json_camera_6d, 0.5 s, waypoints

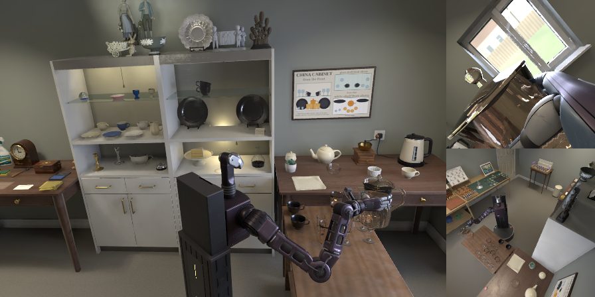R 675 202 1367, 55 -30 78, 83 8 -55, 81, tips 9 -11 102, 17 98 99, 2 95 103, -11 96 99, -24 100 76. Base. Camera 1790, -6 -94 -35
{"arm": {"position": [0.675, 0.202, 1.367], "rotation": [-0.105, -0.949, -0.297, 0.831, 0.081, -0.551], "gripper": 0.081, "thumb": [0.009, -0.011, 0.102], "index": [0.017, 0.098, 0.099], "middle": [0.002, 0.095, 0.103], "ring": [-0.011, 0.096, 0.099], "little": [-0.024, 0.100, 0.076]}, "base": [0.000, 0.000, 0.000]}

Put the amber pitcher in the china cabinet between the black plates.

{"arm": {"position": [0.673, 0.199, 1.366], "rotation": [-0.109, -0.949, -0.297, 0.830, 0.077, -0.552], "gripper": 0.080, "thumb": [0.015, 0.022, 0.104], "index": [0.019, 0.083, 0.103], "middle": [0.004, 0.082, 0.105], "ring": [-0.011, 0.088, 0.102], "little": [-0.024, 0.098, 0.078]}, "base": [0.000, 0.000, 0.000]}
